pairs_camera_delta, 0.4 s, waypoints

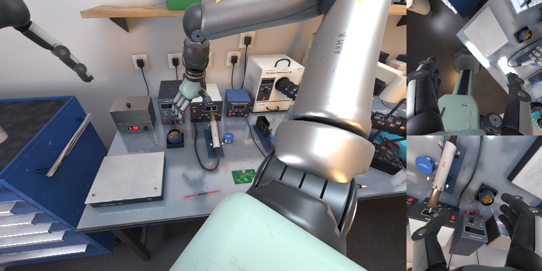R -45 -94 633, -11 63 77, -80 40 -44, 99, tips 0 -60 145, 23 57 147, 0 57 147, -23 57 147. L -274 -78 270, 0 74 68, 62 -53 58, 126, tips 0 76 145, 23 -74 147, 0 -74 147, -23 -74 147. Camera 561, 0 -74 -68

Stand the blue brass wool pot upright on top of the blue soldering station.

R: position x=-66 y=+43 z=+47 rotation rx=+5.3 ry=+3.5 rz=+11.4 grip=-11 thumb thumb_x=+0 thumb_y=+7 thumb_z=+1 index index_x=+0 index_y=-6 index_z=+0 middle middle_x=+0 middle_y=-6 middle_z=+0 ring ring_x=+0 ring_y=-6 ring_z=+0 | L: position x=+0 y=+0 z=+0 rotation rx=+0.1 ry=+0.0 rz=+0.0
